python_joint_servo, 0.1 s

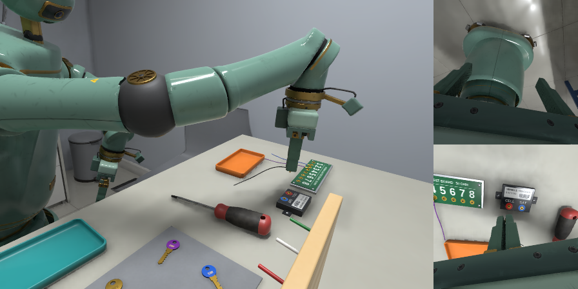R joints 114 34 -70 47 127 -136 94, 706 -366 878, 1 0 -100, -52 -85 -1, 3. L joints 86 7 -96 118 113 -107 145, 295 -26 654, -29 0 -96, 0 -100 0, 110. Torso joints 110. Camera 404 -759 1086, 31 88 -35, 95 -30 6
right.servo_j([1.997, 0.593, -1.213, 0.820, 2.219, -2.367, 1.633])
right.gripper.move(0.003)
left.servo_j([1.505, 0.126, -1.673, 2.052, 1.978, -1.864, 2.531])
left.gripper.move(0.110)
torso.move(0.110)

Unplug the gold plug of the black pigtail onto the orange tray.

right.servo_j([2.024, 0.559, -1.202, 0.822, 2.269, -2.433, 1.553])
right.gripper.move(0.000)
